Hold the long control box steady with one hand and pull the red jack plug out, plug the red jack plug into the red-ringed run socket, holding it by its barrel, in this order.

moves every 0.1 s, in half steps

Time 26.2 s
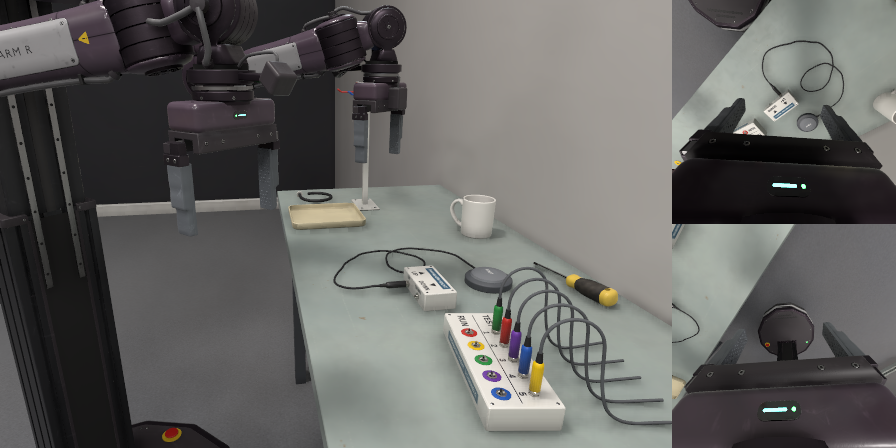C519 R469542377500600500442500419110e381503387 L519539464500600500558500581110e438504492

R497498499500500500460 L497498499500500500460
R502498496498500497460 L499496494500504500460
R514494492496498493460 L502494487500512500460
R527490486493496488500 L506490478500522500460
R538488482491494484500 L511486468501532502460
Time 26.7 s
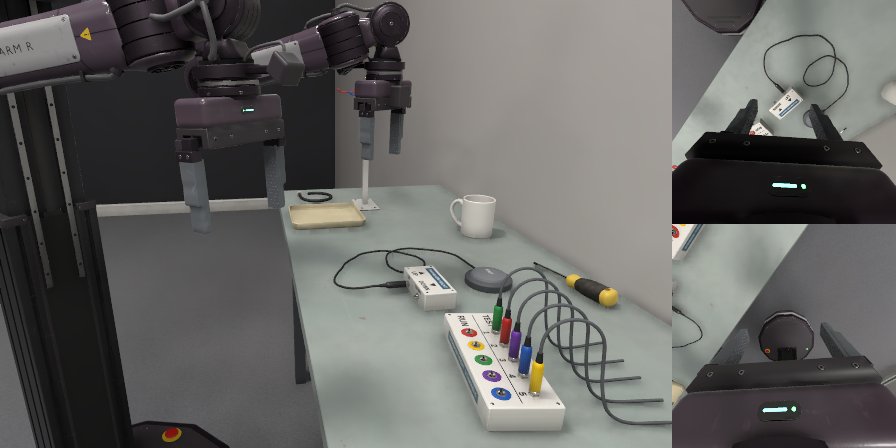C519 R474541375506600496443500418096e381503385 L521538460499600500568500573068e440504490

R550486478486492480460 L515482459503542501460
R559484474484490477460 L518478452502548499462
R562482475486490476460 L519478449501552502500
R563480477488488475460 L518478448501554502500
R562480480488488475460 L518478448502554499500
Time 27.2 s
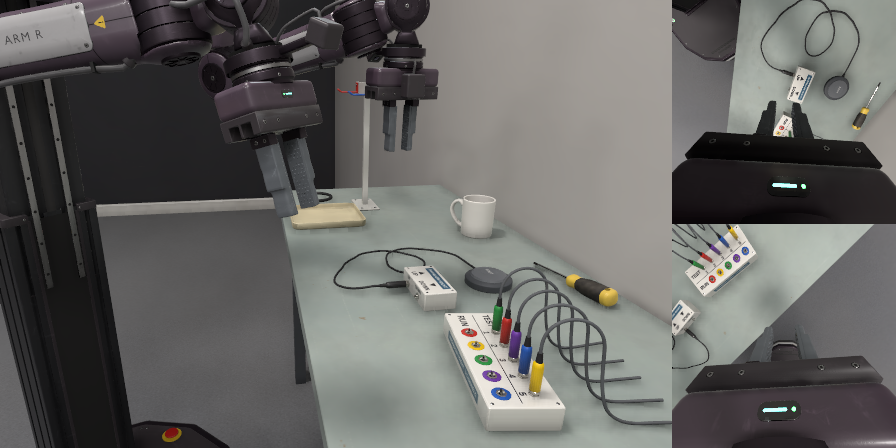C519 R491536369528595484452500412024e386501379 L526533447499600503594500534022e448503483

R560478483488488475469 L518478448502552499500
R558478484488486475500 L518478448503552501500
R557478487490486476500 L520476447503554501500
R557478490491486477500 L520476447500554500500
R557478494491484477500 L520478447500552500500
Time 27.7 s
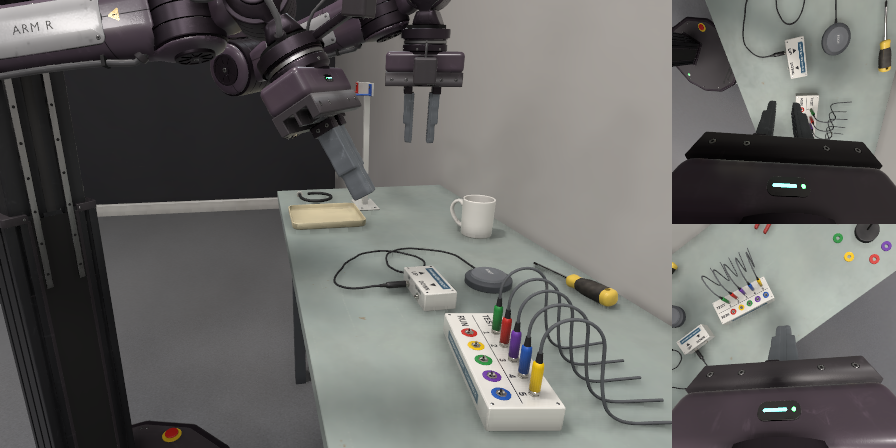C519 R508531365550585480463499407000e390498374 L532527432500600505599501483022e456500474

R555478495493482476500 L520478447502552499500
R553478499494482478500 L520478447501554497500
R551476500495482480500 L519478449501554497500
R550478503495482480500 L519478449501552497500
R550478506498482480500 L520476447501552497500
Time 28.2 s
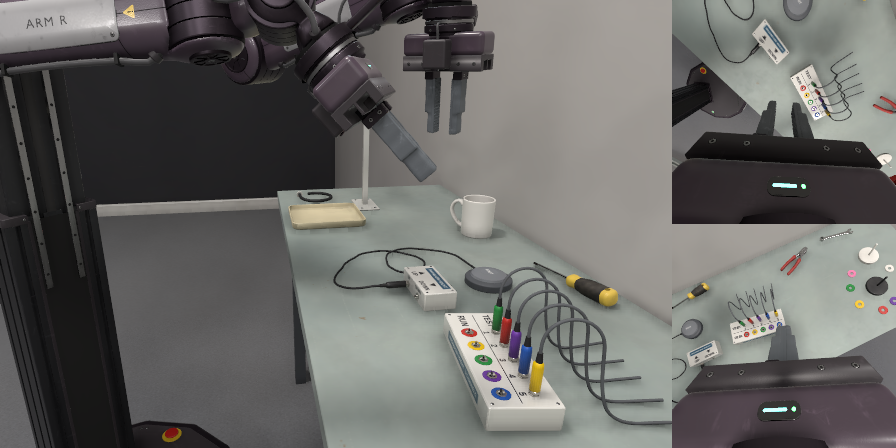C519 R524525365568572486480500402000e395496373 L539522417504600505578500437022e463495464

R550478506499480482500 L520476447502552499500
R547478509497480483500 L520478447502554499500
R546478510497480483500 L520478447501554497500
R545478513500478484500 L520476447500552496500
R542478517501476486500 L520476447501552497500
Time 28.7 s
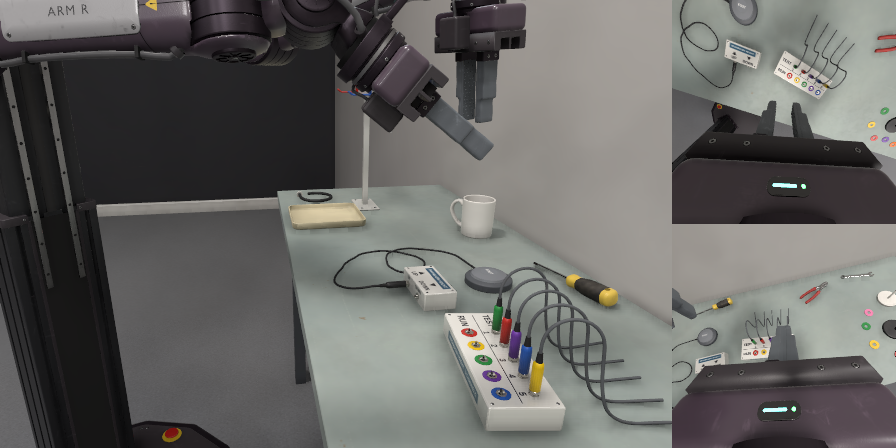C519 R538520367579561500500500400000e403492373 L545516402508600504537500407022e470487454

R538480517501478486500 L517480450499548498500
R531482517502482487500 L515482459499542498500
R523486515502486492500 L510484466499534498500
R517486513501488495500 L505486474499526498500
R511490510500490496500 L503490482499518498500
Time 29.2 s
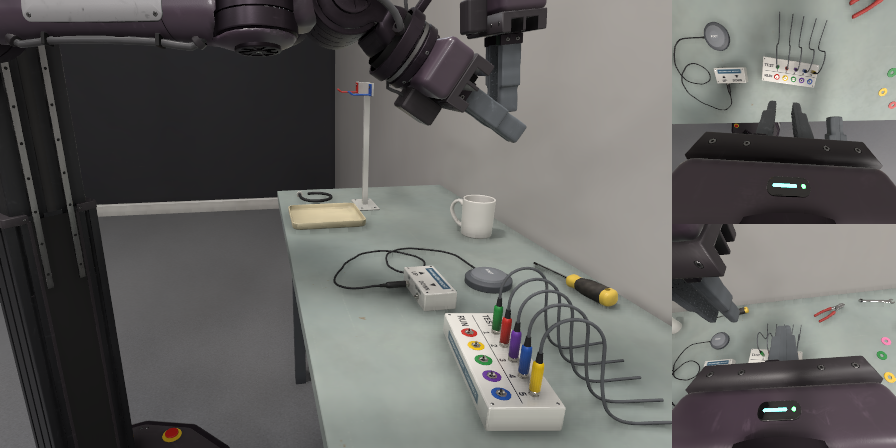C519 R546517371583554513515500401000e410486372 L549512392510599501504500400022e475479448

R505494504 L503492489499512498500
R501496502499498498500 L500496496500506500500
hold
hold
L496498500
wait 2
R493496500 L493496500
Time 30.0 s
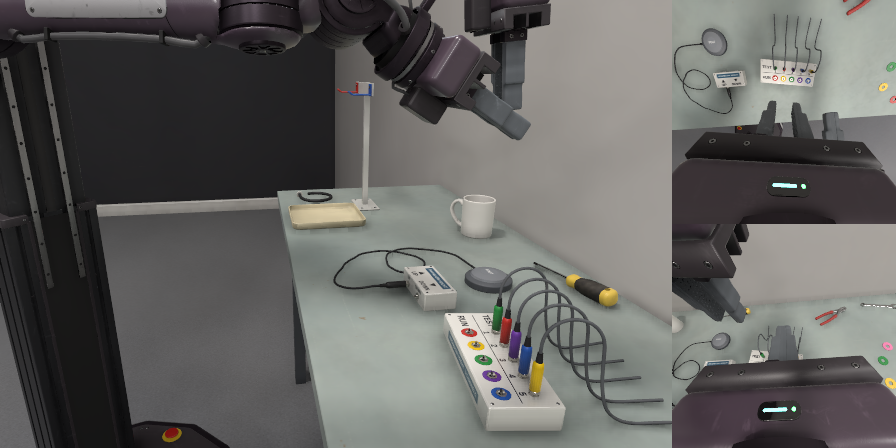C519 R547516372584553514516500401000e411485372 L550512391510599500500500400022e476478447

R492496498
hold
hold
hold
L496500500
R496504500e509500495 L496506500e503506501
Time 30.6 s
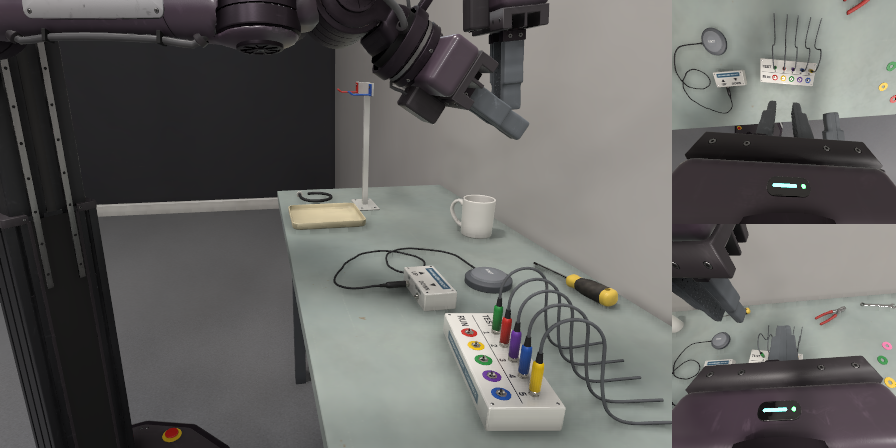C519 R547516372584553514516500401000e411485372 L549512391510599500500500400022e476478447

R496516500e509510495 L496514500e503516501
R496526500e508520498 L497524502e506522499
R497534499e509528499 L497534502e505528497
R498542501e509532499 L496544500e505534497
R497548502e509534499 L497550499e506536499
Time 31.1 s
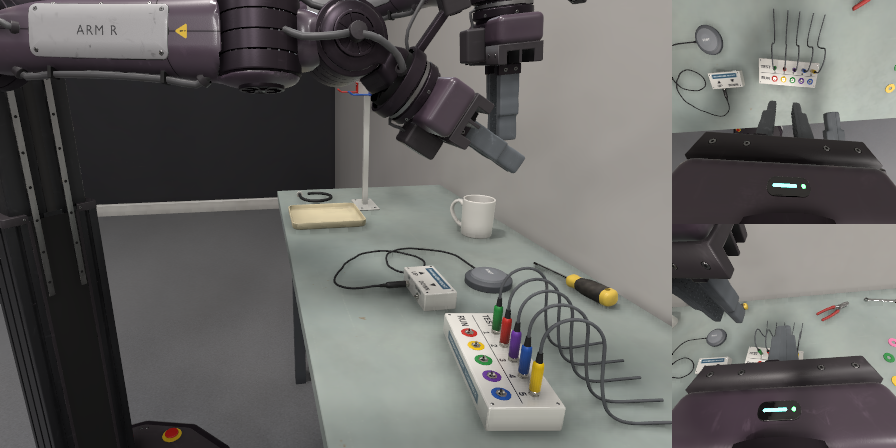C519 R547525372584553514516500401000e411493371 L549520391510599500500500400022e475487447

R496544500e507534500 L497544499e506534499
R495538499e507534500 L496536500e506532499
R496536500e508532498 L496536500e505532497
R496538500e508532498 L496538500e505532497
R496536500e508532498 L496536500e505532497
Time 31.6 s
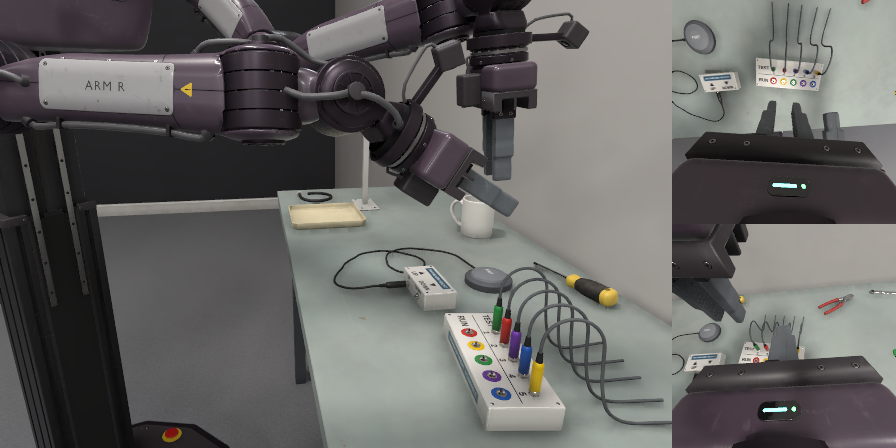C519 R546538372584553514516500401000e411504371 L549533391510599500500500400022e475498447

R496534500e509532499 L496534500e505532497
R496538500e509532499 L496538500e505532497
R496538500e509532499 L496538500e505532497
R497536499e509532499 L498536501e507532496
R497536499e509534499 L498536501e508532498
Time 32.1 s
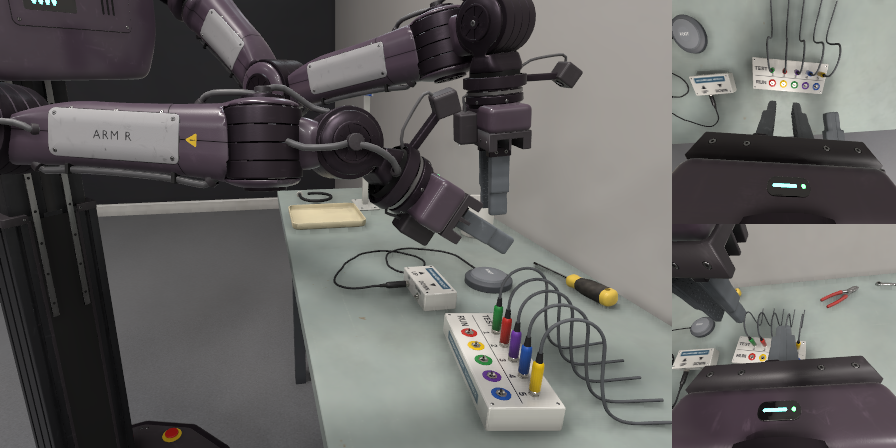C519 R546547372584553514516500401000e411515371 L549543391510599500500500400022e475508447

R496536500e508534498 L497536502e505534497
R496538500e506534499 L496538500e505534497
R496538500e509534499 L496538500e505534497
R496538500e509534499 L497538499e506534499
R497538499e509532499 L497538499e506532499
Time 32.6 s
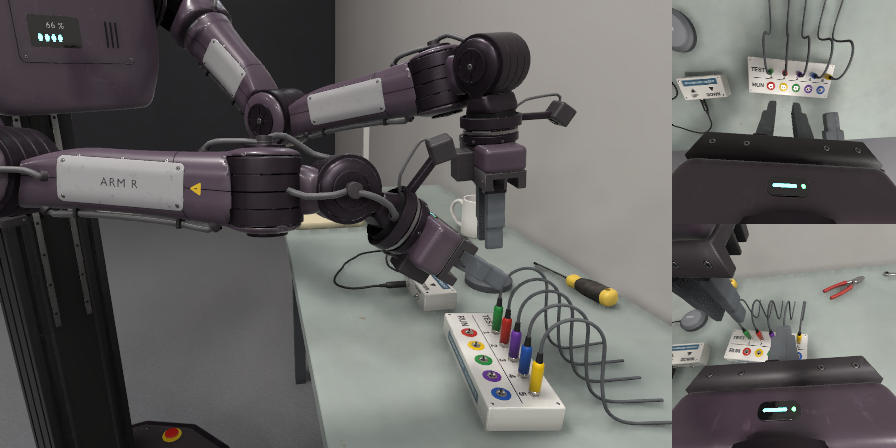C519 R546558372584553514517500401000e411526371 L549554391510600500500500400022e475520447

R497536499e509532499 L497536502e505532497
R496536500e508534498 L496536500e505532497
R497534502e506534499 L497536499e505532497
R496536500e508532498 L497536499e505532497
R497536499e509532499 L497536502e506532499
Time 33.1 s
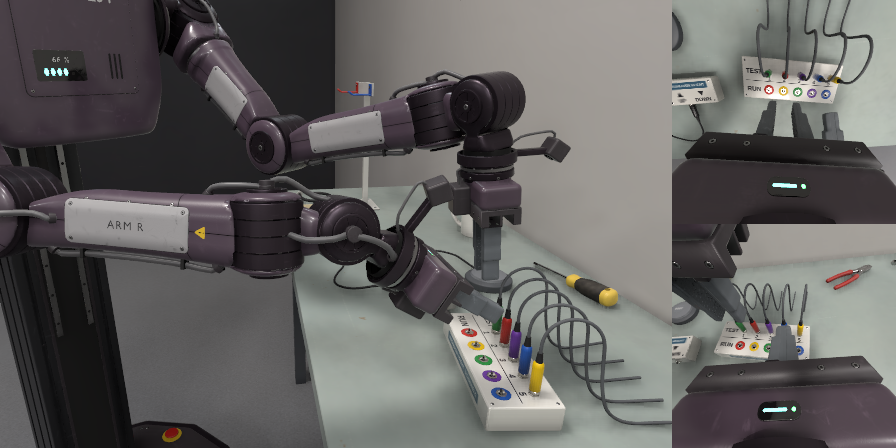C519 R546569372584553514516500401000e411537371 L549565391510600500500500400022e475530447

R497532499e509532499 L497532502e505532497
R498524501e508532498 L497524499e507530496
R496514500e506522499 L497514499e507520496
R496506500e506506499 Le505506497
Re506496499
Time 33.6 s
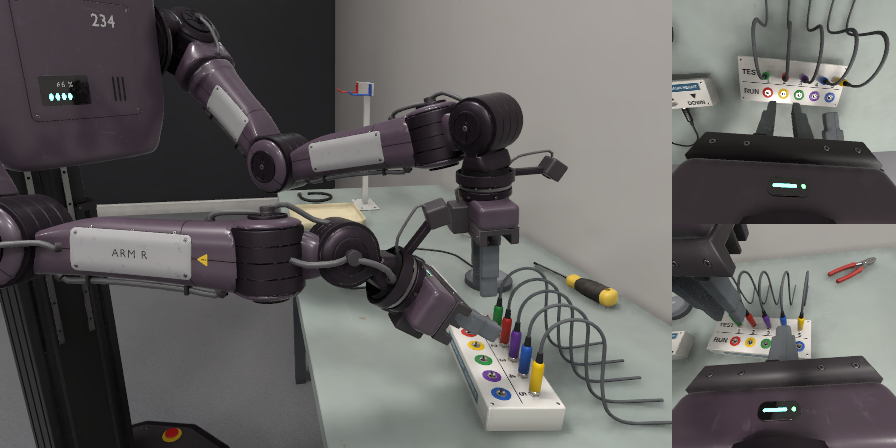C519 R546575372584553514517500401000e411545371 L549571391510599500500500400022e475538447

hold
hold
R503508505 L507510500
R512518512500498500500 L519520500499500498500
R515528517 L524528502
